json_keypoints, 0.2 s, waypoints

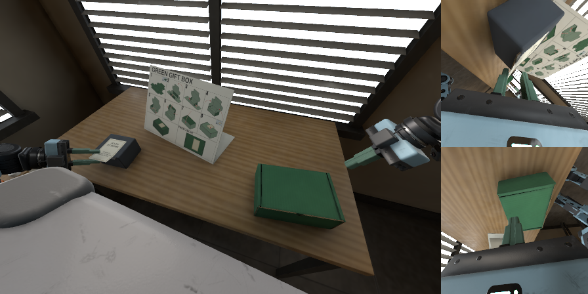R 546 -210 186, -10 41 -91, -97 -26 -2, 0. L 336 581 92, 65 -66 -39, 58 8 81, 26. Base. Head 22 48. Camera 172 29 542, 62 25 -74, 37 -93 0
{"right": {"points": [558.0, -259.1, 294.6, 556.1, -207.3, 185.9, 536.8, -212.5, 185.6]}, "left": {"points": [258.5, 659.9, 139.3, 349.1, 583.1, 110.8, 322.6, 579.3, 73.5]}, "base": [0.0, 0.0, 0.000], "head": [0.383, 0.839]}

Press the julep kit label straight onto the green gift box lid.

{"right": {"points": [557.5, -259.1, 294.4, 555.6, -207.2, 185.8, 536.3, -212.5, 185.5]}, "left": {"points": [258.8, 660.2, 138.6, 347.3, 582.9, 107.7, 325.1, 579.6, 76.4]}, "base": [0.0, 0.6, 0.000], "head": [0.373, 0.837]}
